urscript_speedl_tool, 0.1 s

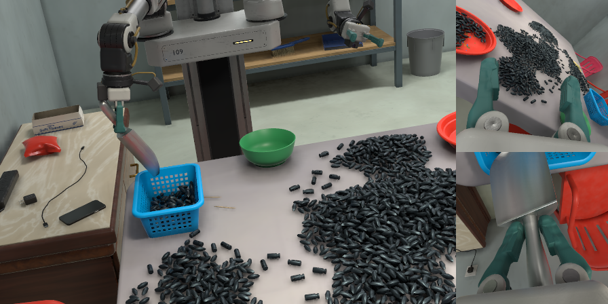R -311 486 1268, -15 98 -12, 26 -8 -96, 16. L 335 484 1699, 21 8 -97, -91 -36 -22, 72. Camera 717, -5 42 91, 99 13 0

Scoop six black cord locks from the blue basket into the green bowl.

speedl(in_tool([0.004, 0.002, 0.006, -0.01, -0.04, 0.03]), a=5) # right
rq_move(255) # right
speedl(in_tool([0.000, 0.000, 0.000, 0.00, 0.00, 0.00]), a=5) # left
rq_move(0) # left
